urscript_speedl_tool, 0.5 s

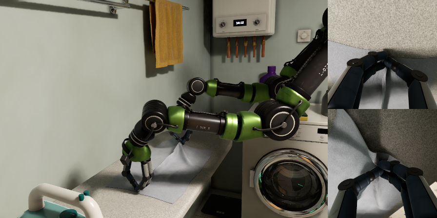R 61 395 1162, 2 100 0, 97 -2 24, 0, tips 0 -7 141, 12 2 141, -12 1 146. L -92 419 812, 3 100 -2, -90 3 43, 0, tips 0 11 143, 12 1 144, -12 0 145. Camera 1318, -1 22 98, 100 4 0

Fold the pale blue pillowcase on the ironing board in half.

speedl(in_tool([0.000, 0.000, 0.000, 0.00, 0.00, 0.00]), a=5) # right
rq_move(255) # right
set_thumb([0.000, 0.000, 0.000]) # right
set_index([0.000, 0.000, 0.000]) # right
set_middle([0.000, 0.000, 0.000]) # right
speedl(in_tool([0.001, 0.002, 0.001, 0.00, 0.00, 0.00]), a=5) # left
rq_move(255) # left
set_thumb([0.000, 0.009, 0.006]) # left
set_index([0.000, -0.007, 0.004]) # left
set_middle([0.000, -0.009, 0.004]) # left
